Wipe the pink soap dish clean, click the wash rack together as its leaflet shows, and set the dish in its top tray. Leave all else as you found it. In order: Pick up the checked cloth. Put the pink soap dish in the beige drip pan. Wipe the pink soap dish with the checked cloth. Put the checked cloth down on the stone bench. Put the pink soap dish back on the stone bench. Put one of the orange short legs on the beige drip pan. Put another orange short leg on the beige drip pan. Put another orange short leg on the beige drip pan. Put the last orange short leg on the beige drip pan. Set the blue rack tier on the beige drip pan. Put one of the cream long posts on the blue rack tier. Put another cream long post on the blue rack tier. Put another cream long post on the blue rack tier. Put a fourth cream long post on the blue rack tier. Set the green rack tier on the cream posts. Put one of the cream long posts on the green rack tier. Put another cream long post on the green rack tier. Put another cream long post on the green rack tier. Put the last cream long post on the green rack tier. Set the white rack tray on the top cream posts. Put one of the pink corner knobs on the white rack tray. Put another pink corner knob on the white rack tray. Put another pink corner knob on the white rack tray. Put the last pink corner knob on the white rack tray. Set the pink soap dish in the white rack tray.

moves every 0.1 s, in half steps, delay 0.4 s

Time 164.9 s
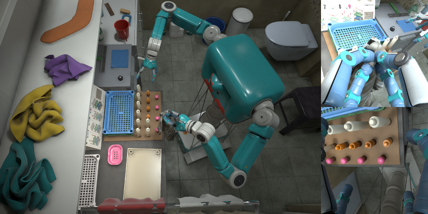C565 R485774433478593469577536552126t500425622i558500623m500577621r442500623e516728516 L511738347425540553495417556002t500508622i508500622m500492621r492500622e593761279

Li461500458 B525491447
B523489450
B522487457
B519485468
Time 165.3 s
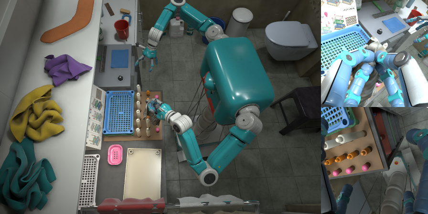C565 R483774454472593474587536535126t500425622i558500623m500577621r442500623e531728529 L492738365437540567507417556002t500508622i508500622m500492621r492500622e561761282

B514483478
B510482490
R503496498 L506496498 B506481503
hold
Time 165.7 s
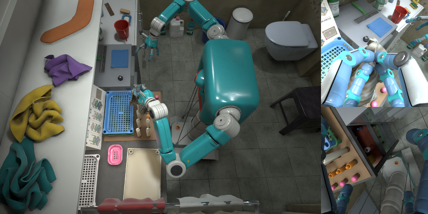C565 R485774475468593480592536517126t500425622i558500623m500577621r442500623e548728539 L474738386452540578518417553002t500508622i508500622m500492621r492500622e524761291

hold
L504496499
hold
hold
